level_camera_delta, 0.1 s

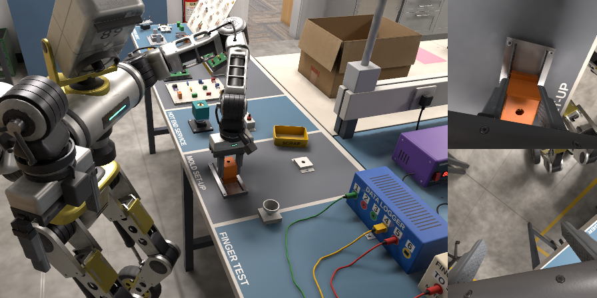R -210 436 381, 0 100 0, 32 0 95, 110. L 44 679 831, 0 100 -1, -95 -1 -33, 39. Base. Camera 723, 2 59 81, 100 -4 0

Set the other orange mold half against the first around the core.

R500500500 L500500500500500500538 B500500500
